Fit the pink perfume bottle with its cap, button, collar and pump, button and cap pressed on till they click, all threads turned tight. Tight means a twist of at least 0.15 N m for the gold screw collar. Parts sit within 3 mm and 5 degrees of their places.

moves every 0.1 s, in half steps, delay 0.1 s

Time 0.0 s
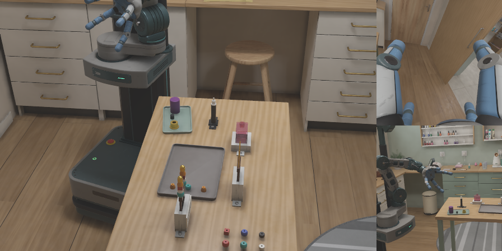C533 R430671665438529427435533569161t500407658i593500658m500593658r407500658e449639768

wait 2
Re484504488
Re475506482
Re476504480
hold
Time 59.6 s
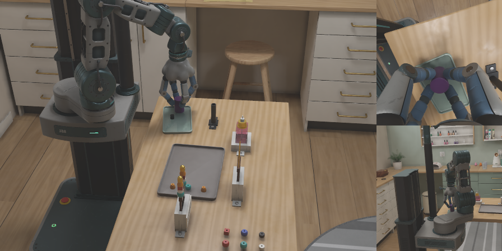C533 R490737653500600500537500407030t500478658i524500657m500526658r475500658e432636629

R500508502500502500500t500502499i497500499m500496499r504500499
Rt500499500i501500500m500501500r499500500
Rt500497500i503500500m500503500r497500500
Rt500495500i505500500m500505500r495500500
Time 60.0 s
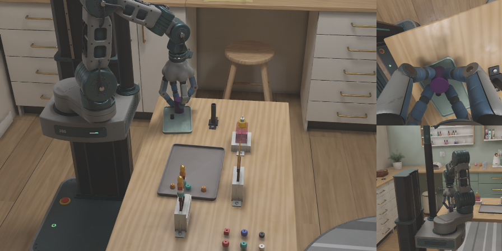C533 R490738655500600500535500406032t500476658i525500657m500527658r474500658e433636630

Rt500490499i509500500m500508499r492500499
Rt500493500i506500501m500504500r495500500
Ri503500500r498500500
Rm500499500
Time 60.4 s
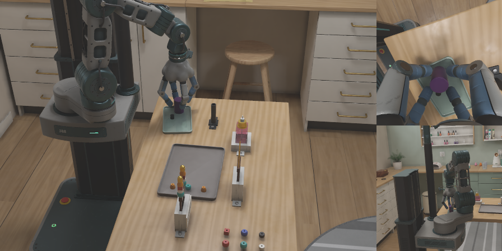C533 R490738655500600500535500406047t500468657i532500657m500533657r467500658e433636630

hold
Rt500501500
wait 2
R498480500
R498462500
R496458491
R492466482t500507500i495500500m500494500r507500500
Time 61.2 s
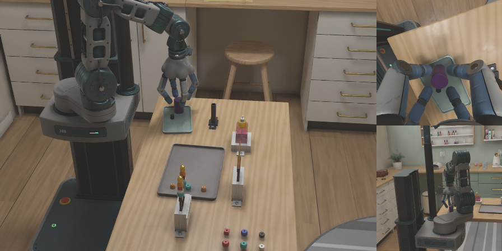C533 R490736655500600500535500406046t500468658i532500657m500533657r467500658e431636629

R487480475t500512500i489500500m500488500r513500500
R484490472t500506500i489500500m500488500
R484498470t500506500i495500500m500495500r506500500
R484502470t500502499r502500499
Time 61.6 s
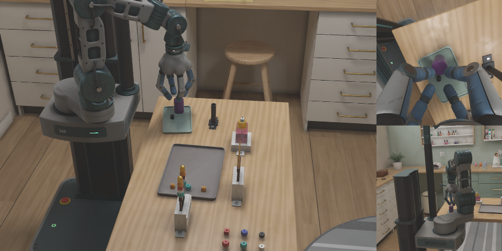C533 R488729650500600500535500406028t500477658i524500657m500523658r477500658e426635626

R486504472t500506498i496500498m500495498r506500497
R487502476t500501500i499500500m500499500r501500500
R491500486t500503499i496500498m500495498r505500498
Rt500505498i492500497m500492497r507500497
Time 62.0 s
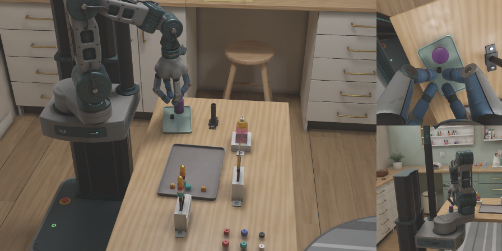C533 R485730645500600500535500406020t500481657i521500657m500520657r482500656e422635624

Rt500499501i500500501m500500501r498500501
Rt500497501i502500502
R500504500
R500522498
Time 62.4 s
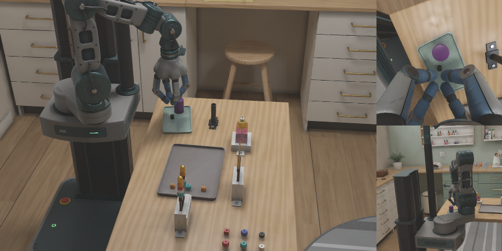C533 R484730643500600500535500406017t500481657i518500657m500518657r482500656e421635624

R500544498
R500556500m500501500
R500558500
R500546500
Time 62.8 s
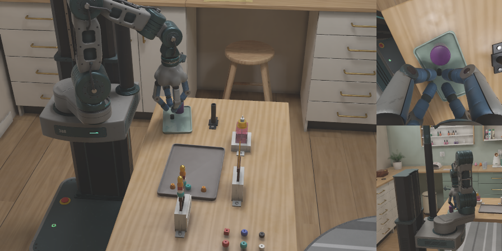C533 R484736643500600500535500406020t500480657i520500657m500519658r480500657e425635625

R500530500
R500514500
hold
hold
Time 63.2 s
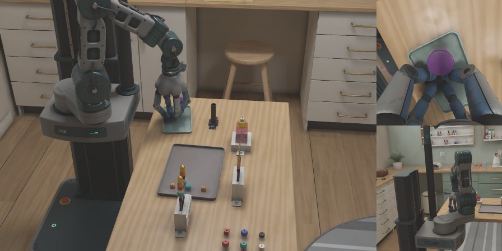C533 R484745643500600500535500406021t500480657i520500657m500520658r480500657e430636626

Rt500504500i495500500m500495500r505500500
hold
Rt500504500i495500500m500495500r505500500
Rt500504500i495500500m500495500r505500500
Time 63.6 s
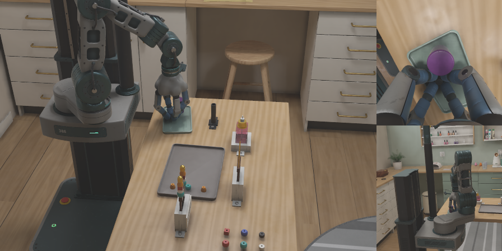C533 R484745643500600500535500406015t500483657i517500657m500517658r483500658e430636626

Rt500504500i495500500m500495500r505500500
Rt500501500i498500499m500498499r502500499
Rt500504497i491500495m500491495r509500495
Rt500509495i485500491m500484491r515500491
Rt500511494i481500489m500481489r519500489
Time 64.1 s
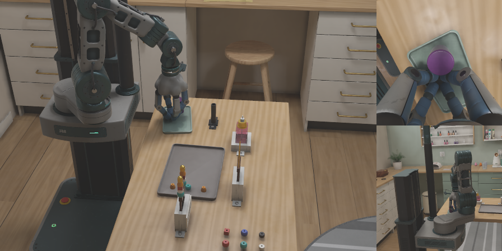C533 R484745643500600500535500406010t500485657i514500658m500514658r486500658e429636626

hold
hold
R500480500
R505458497
R521442482502500490500
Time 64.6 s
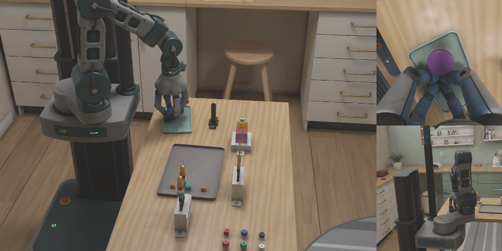C533 R484745643500600500535500406008t500486657i513500657m500513657r487500657e429636626

R541438466504500481500
R554442453504500472500
R563448449502500466500
R568454446499500461500
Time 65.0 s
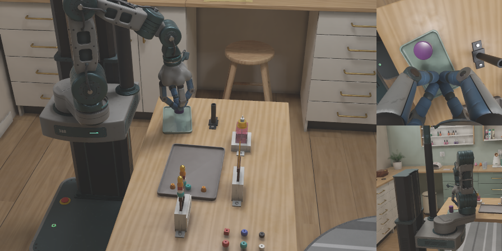C533 R490733639510599502535499406008t500486657i513500657m500513657r487500657e420635623

R570458444497500460500
R573460443495502468500
R575460443494502480500
R576462446495502497500
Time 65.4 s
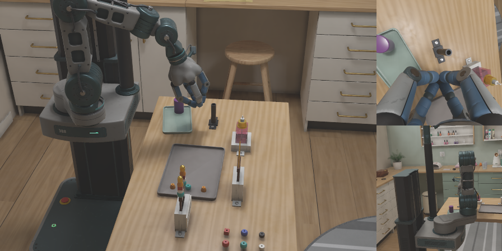C533 R508722625538593501533488406008t500486657i513500657m500513657r487500657e416635621

R578462446493502513500
R582462445494500525500
R582464445498500534500
R578466446501502539500
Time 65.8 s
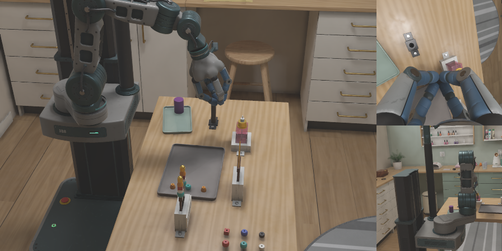C533 R522714615534594498532486406008t500486657i513500657m500513657r487500657e433637621

R572470453502502537500
R557478466503500531500
R538486476503500523500
R517492488
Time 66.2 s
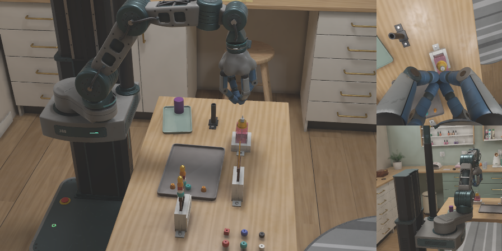C533 R538707604505600499535498406008t500486657i513500657m500513657r487500657e464648619

hold
R499498504500500500500
hold
hold
